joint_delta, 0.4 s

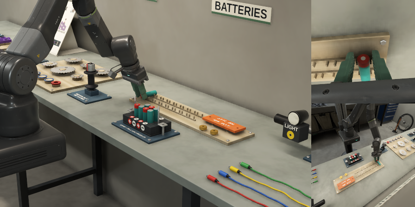R joints -19 51 93 -22 18 38, 627 102 33, 34 -1 -94, 0 100 -1, 30. Torso joints 503. Camera -532 -1463 693, 58 74 -34, 79 -62 1

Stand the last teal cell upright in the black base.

R500500501500500500479
